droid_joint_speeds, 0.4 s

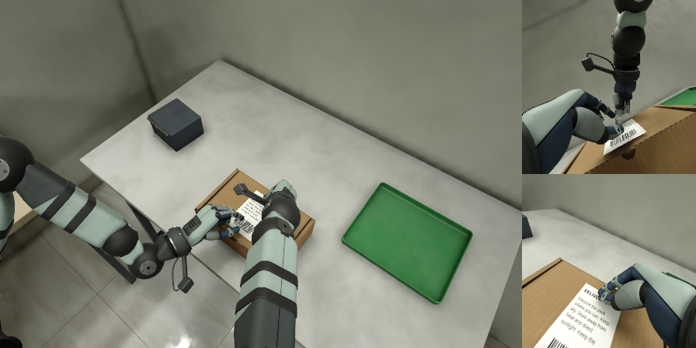R joints 129 7 37 76 14 -18 10, 642 5 89, -5 50 -87, 100 0 -6, 0, tips 12 38 103, 18 43 106, 5 38 53, -8 36 47. L joints 133 16 37 128 0 74 -17, 539 9 113, 70 -44 -56, -65 -7 -75, 7, tips 13 -25 104, 13 -54 105, 5 -36 62, -8 -34 55. Torso joints 566. Base. Camera 312 -243 769, 45 37 -81, 62 -78 -1

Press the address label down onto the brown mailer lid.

[0.26, 0.14, 0.03, 0.48, 0.06, 0.18, 0.08, 1.00, -0.004, -0.021, 0.005, -0.002, 0.021, 0.009, 0.000, 0.000, 0.002, 0.000, 0.000, 0.003, 0.74, 0.08, -0.77, -0.07, -0.69, -1.21, 0.14, 0.91, 0.000, 0.000, 0.000, 0.000, 0.000, 0.000, 0.000, 0.000, 0.000, 0.000, 0.000, 0.000, 0.003, 0.000, 0.000, 0.000]
